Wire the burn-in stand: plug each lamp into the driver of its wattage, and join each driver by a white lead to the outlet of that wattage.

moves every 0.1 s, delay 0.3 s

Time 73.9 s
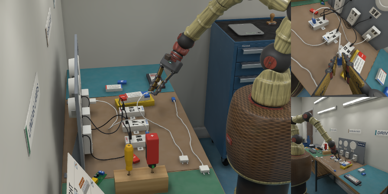C527 R508712683446579470422468554016e603583657

R490490472489509509500e505502493
R493491474485512512500
R494491479483514514500
R496493480482515514500
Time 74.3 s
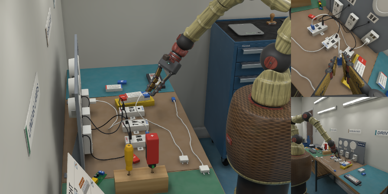C527 R503709674440573468428468562016e605583653

R497492480482515514500
R497491479482515514500
R498491479482515514500
R498490480483515514500
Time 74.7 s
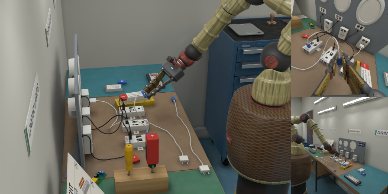C527 R501706665421552468449473582016e609588649

R499490480483515515500
R500489477483515514500
R500493475485513512500
R499509477491508508500
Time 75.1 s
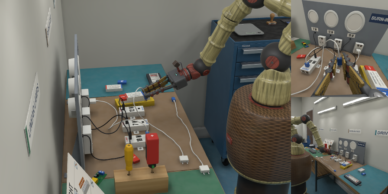C527 R499702656407528477472487595016e606590648

R498528483496503504500
R497540493
R498542501
R500534504
